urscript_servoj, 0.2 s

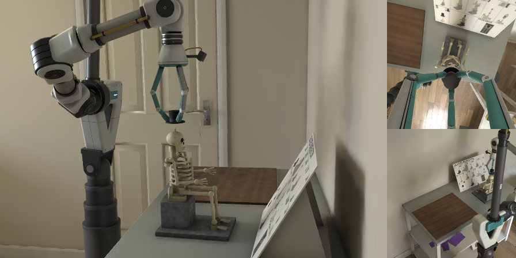R joints 149 63 -127 78 -71 107 -66, 505 -445 330, 0 0 -100, -23 -97 0, 27, tips 0 -21 199, 17 10 199, -18 10 199. Torso joints 292. Camera 897 -1583 485, -28 95 -16, 96 28 -3
servoj([2.5969, 1.1002, -2.2089, 1.3635, -1.2466, 1.8701, -1.1580])
rq_move(215)
set_thumb([0.000, -0.021, 0.199])
set_index([0.017, 0.010, 0.199])
set_middle([-0.018, 0.010, 0.199])
set_torso([0.292])

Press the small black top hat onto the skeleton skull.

servoj([2.5943, 1.1038, -2.2091, 1.3722, -1.2535, 1.8633, -1.1545])
rq_move(237)
set_thumb([0.000, -0.010, 0.196])
set_index([0.004, 0.000, 0.194])
set_middle([-0.004, 0.002, 0.195])
